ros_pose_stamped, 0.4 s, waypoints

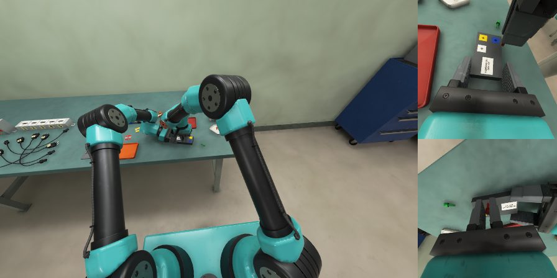R 619 77 64, -4 1 -100, 26 97 0, 12. L 668 129 26, -21 -90 -37, -97 23 1, 59. Camera 48 -9 698, 65 -7 -75, -11 -99 0
right_pose: {position: {x: 0.6188, y: 0.0768, z: 0.0642}, orientation: {x: -0.131, y: -0.991, z: -0.001, w: 0.020}}
right_gripper: {position: 0.0116}
left_pose: {position: {x: 0.6681, y: 0.1286, z: 0.0263}, orientation: {x: 0.516, y: -0.647, z: 0.346, w: 0.442}}
left_gripper: {position: 0.0593}

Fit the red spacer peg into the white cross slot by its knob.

right_pose: {position: {x: 0.6532, y: 0.0768, z: 0.0611}, orientation: {x: -0.194, y: -0.980, z: -0.001, w: 0.033}}
right_gripper: {position: 0.0108}
left_pose: {position: {x: 0.6684, y: 0.1284, z: 0.0262}, orientation: {x: 0.516, y: -0.650, z: 0.344, w: 0.439}}
left_gripper: {position: 0.0450}
